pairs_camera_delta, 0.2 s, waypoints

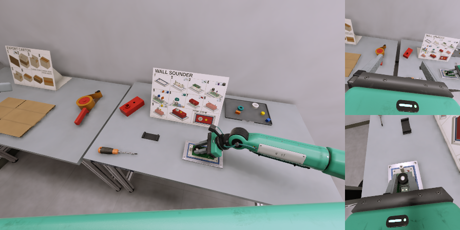R 125 168 696, -69 36 63, 21 -73 64, 28. L -471 -81 351, 21 -30 93, 97 21 -15, 110. Base. Head -2 49. Camera 684, 0 -66 -75

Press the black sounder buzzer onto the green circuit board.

R: position x=-1 y=-1 z=-1 rotation rx=+0.0 ry=+0.2 rz=-0.2 grip=-28 | L: position x=+0 y=+0 z=-1 rotation rx=+0.1 ry=+0.0 rz=+0.0 | base forward=+0 left=+0 turn_left=+0.0 | head pan=-0.1 tilt=+0.0
